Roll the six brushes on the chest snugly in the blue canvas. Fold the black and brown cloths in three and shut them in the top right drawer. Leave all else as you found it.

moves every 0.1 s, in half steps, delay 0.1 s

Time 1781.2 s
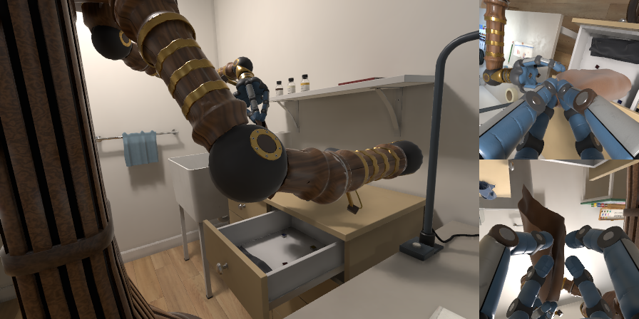C510 R537551431427528562439432459024t500478677i521500677m500522677r480500677e500517333 L516502459512571431402519503000t500506682i511497684m502487684r488500682e433453582

R469502514503500503500t500497502i504500502m500503502r496500502e500492485
R471502512503500503500r497500501e498496493
R473502515503500503500t500498501e491506504
R472502517
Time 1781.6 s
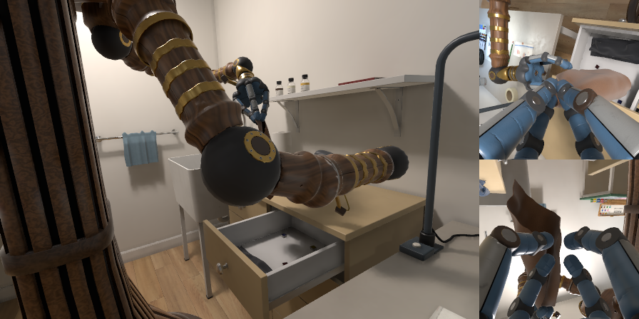C510 R532552433426525562441432458029t500475679i524500679m500524678r477500678e498517331 L516502459511571431402519503000t500506682i511497684m502487684r488500682e433453582

R472502519
R472504519
R473504519
R476504518
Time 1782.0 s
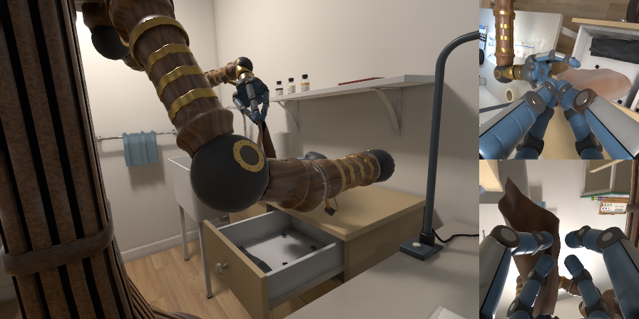C510 R526553438426525562441432457030t500475679i524500679m500524679r476500679e494520333 L516502459511571431402519503000t500506682i511497684m502487684r488500682e433453582

R480502517
R483502514
R486502513
R489502509
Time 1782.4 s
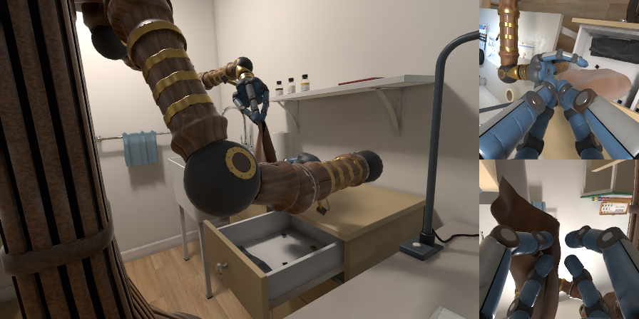C510 R522553441426525562441432457030t500475679i524500679m500524679r476500679e492521334 L516502460512571431402519503000t500506682i511497684m502487684r488500682e433453582

R493500504e506498502
Re509496498
hold
hold
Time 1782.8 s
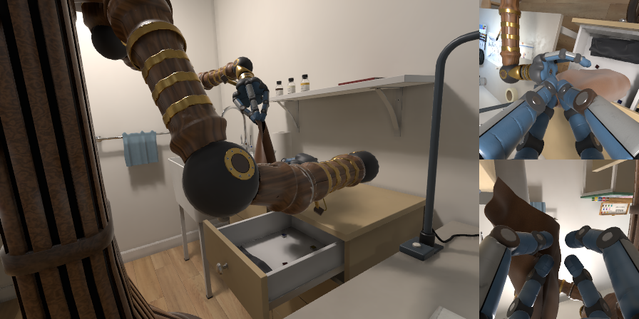C510 R522554442426525562441432457030t500475679i524500679m500524679r476500679e492521334 L516502459512571431402519503000t500506682i511497684m502487684r488500682e433453582

hold
hold
hold
hold
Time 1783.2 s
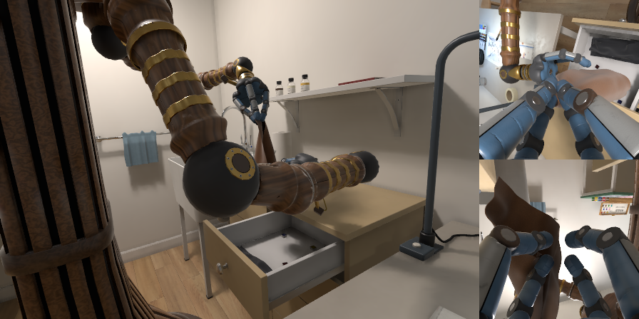C510 R522554442426525562441432457030t500475679i524500679m500524679r476500679e492521334 L516502460512571431402519503000t500506682i511497684m502487684r488500682e433453582

hold
hold
Rt500501500i498500500m500499500r501500500
Rt500505500i495500500m500496500r505500500
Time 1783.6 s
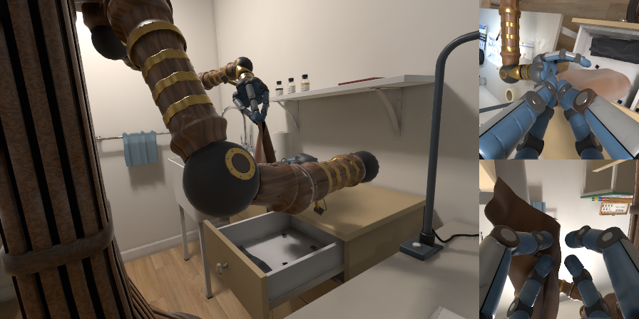C510 R522554442426525562441432457029t500476679i524500679m500524679r476500679e492521334 L516502459512571431402519503000t500506682i511497684m502487684r488500682e433453582

hold
Rt500505500i495500500m500495500r505500500
Rt500505500i495500500m500495500r505500500
Rt500505500i495500500m500495500r505500500
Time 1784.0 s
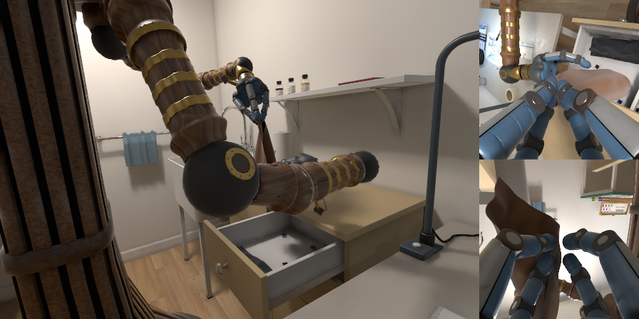C510 R522554442426525562441432457018t500482679i519500679m500519679r481500679e492521334 L516502459512571431402519503000t500506682i511497684m502487684r488500682e433453582

Rt500505500i494500500m500495500r506500500
Rt500505500i494500500m500495500r506500500
Rt500505500i494500500m500495500r506500500
Rt500505500i493500499m500494500r506500499
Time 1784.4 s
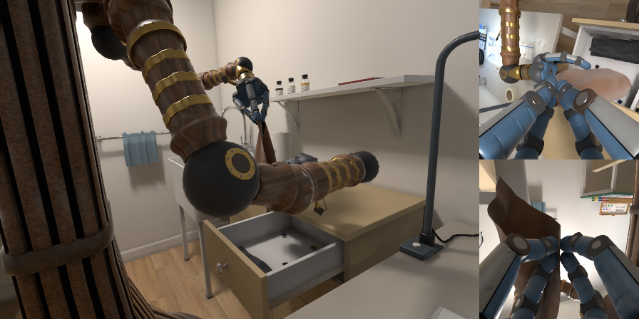C510 R522554442426525562441432457008t500487680i514501681m501515680r487499680e492521334 L516502459512571431402519503000t500506682i511497684m502487684r488500682e433453582

Rt500506500i492499499m499493499r508500499
Rt500507499i490499500m499492498r510501500
Rt500507498i495499497m499496498r511501499
Rt500509495i486499493m499488494r513501493
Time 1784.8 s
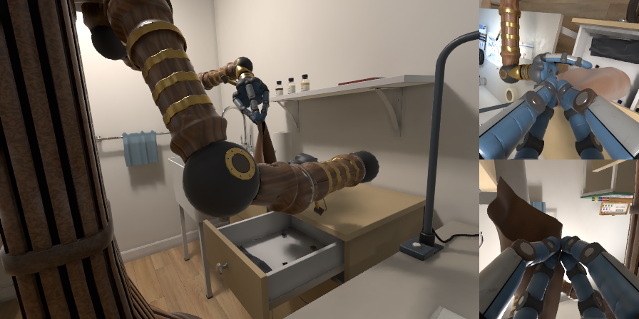C510 R522554442426525562441432457005t500489681i512502684m502514682r488499684e492521334 L516502459512571431402519503000t500506682i511497684m502487684r488500682e433453582

Rt500514493i478498489m498480490r521501488
Rt500517490i471497485m498474485r526501483
hold
Rr527502484
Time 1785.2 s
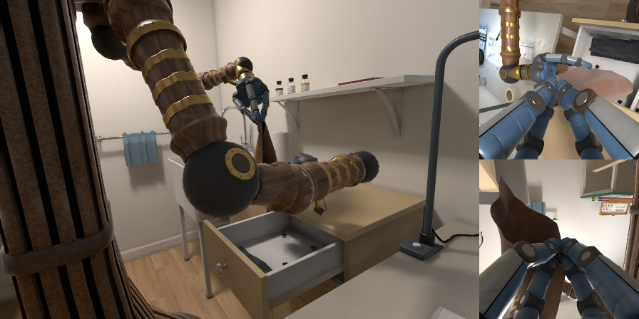C510 R522554442426525562441432457002t500491681i511502683m501512681r488498683e492521334 L516502459512571431402519503000t500506682i511497684m502487684r488500682e433453582

hold
hold
hold
hold
